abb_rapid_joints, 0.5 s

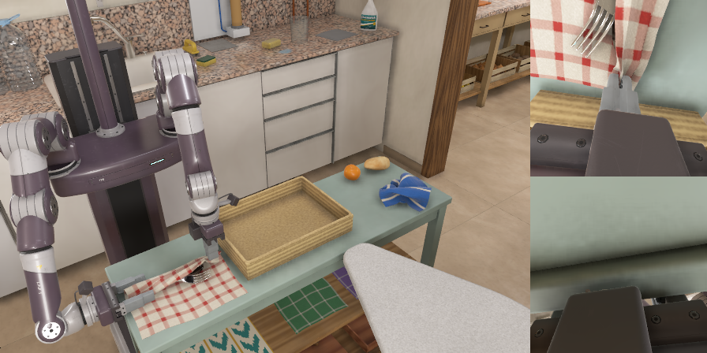R joints 20 71 60 19 -108 -97 -153, 450 -108 15, 1 100 -5, -100 1 -1, 57. L joints -15 38 27 87 0 29 -76, 460 80 40, -1 0 -100, -100 2 1, 3. Torso joints 752. Base. Camera 1292 -233 844, -72 43 -55, 54 84 -5
T_ROB_R: MoveAbsJ [20.1,71.0,60.2,19.4,-108.4,-97.0,-152.6], vmax, fine, tool0;
T_ROB_R: g_MoveTo 57.0;
T_ROB_L: MoveAbsJ [-15.2,37.8,27.3,86.6,-0.1,28.8,-75.6], vmax, fine, tool0;
T_ROB_L: g_MoveTo 2.5;
Set_torso [751.8];
Set_base [0.0,0.0,0.0];

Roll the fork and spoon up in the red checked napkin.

T_ROB_R: MoveAbsJ [20.4,70.1,61.1,19.8,-108.6,-97.0,-153.1], vmax, fine, tool0;
T_ROB_R: g_MoveTo 8.4;
T_ROB_L: g_MoveTo 5.7;
Set_base [-0.1,0.0,0.0];
